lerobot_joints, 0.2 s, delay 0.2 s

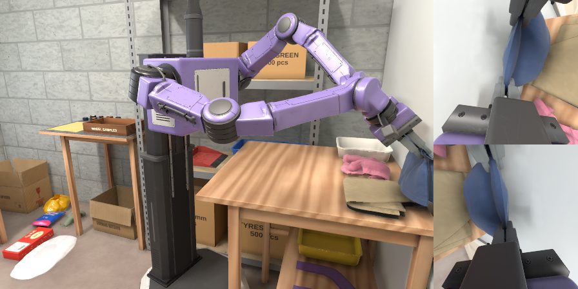R joints 72 7 121 57 -114 -65 -50, 753 19 172, 65 37 -66, 64 19 74, 8. L joints 132 1 20 84 -86 -25 17, 717 139 173, 75 4 -66, -64 -19 -74, 10. Torso joints 708. Base. Camera 763 -835 393, -57 77 -28, 80 59 -1
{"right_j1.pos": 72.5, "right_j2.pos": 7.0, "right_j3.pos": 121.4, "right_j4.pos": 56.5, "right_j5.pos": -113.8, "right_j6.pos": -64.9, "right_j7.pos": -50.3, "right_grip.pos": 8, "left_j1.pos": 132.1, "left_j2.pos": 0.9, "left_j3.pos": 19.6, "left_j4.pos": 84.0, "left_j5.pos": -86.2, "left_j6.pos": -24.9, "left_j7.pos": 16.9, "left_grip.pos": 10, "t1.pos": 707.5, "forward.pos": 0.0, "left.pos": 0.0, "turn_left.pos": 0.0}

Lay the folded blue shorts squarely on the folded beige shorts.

{"right_j1.pos": 67.4, "right_j2.pos": 10.2, "right_j3.pos": 120.5, "right_j4.pos": 62.8, "right_j5.pos": -117.8, "right_j6.pos": -63.0, "right_j7.pos": -47.6, "right_grip.pos": 5, "left_j1.pos": 130.7, "left_j2.pos": -2.0, "left_j3.pos": 17.3, "left_j4.pos": 87.6, "left_j5.pos": -100.4, "left_j6.pos": -23.6, "left_j7.pos": 34.0, "left_grip.pos": 6, "t1.pos": 707.6, "forward.pos": 0.2, "left.pos": 0.0, "turn_left.pos": 0.0}
